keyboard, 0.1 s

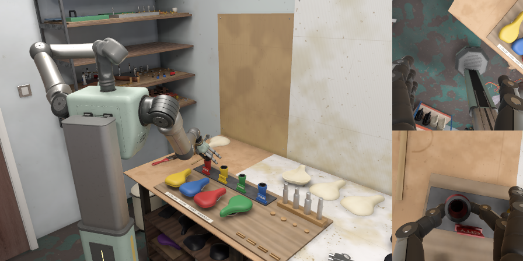R 24 957 1958, 32 88 36, 81 -6 -58, 29, tips 0 -24 144, 23 83 143, 0 23 146, -23 79 145. L -518 522 1824, 0 100 0, 96 0 -29, 126, tips 0 76 145, 23 -74 147, 0 -74 147, -23 -74 147. Base. Camera 1059, -2 36 93, 100 5 0

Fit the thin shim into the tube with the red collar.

R> x1 thumb 0 -1 0 index 0 1 0 ring 0 1 -1
